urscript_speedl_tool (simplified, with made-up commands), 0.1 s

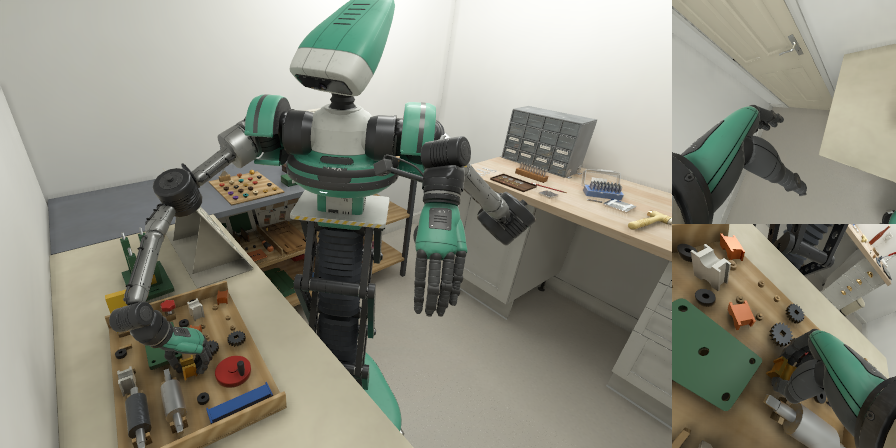R -344 743 638, -10 99 -7, 80 12 58, 23, tips 17 29 123, 20 68 125, 4 67 124, -13 64 122, -27 65 109. L 152 397 515, 0 100 0, 19 0 98, 96, tips 15 12 123, 21 -106 124, 4 -106 125, -13 -107 122, -28 -104 102. Base. Camera 1631, 1 48 88, 100 -2 0

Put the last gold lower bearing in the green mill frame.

right: speedl(in_tool([0.000, -0.004, -0.005, 0.00, 0.00, 0.00]), a=5)
right: rq_move(234)
right: set_thumb([0.000, 0.000, 0.000])
right: set_index([0.000, 0.000, 0.000])
right: set_middle([0.000, 0.000, 0.000])
right: set_ring([0.000, 0.000, 0.000])
right: set_little([0.000, 0.000, 0.000])
left: speedl(in_tool([0.000, 0.000, 0.000, 0.00, 0.00, 0.00]), a=5)
left: rq_move(0)
left: set_thumb([0.000, 0.000, 0.000])
left: set_index([0.000, 0.000, 0.000])
left: set_middle([0.000, 0.000, 0.000])
left: set_ring([0.000, 0.000, 0.000])
left: set_little([0.000, 0.000, 0.000])
set_base([0.000, 0.000, 0.00])
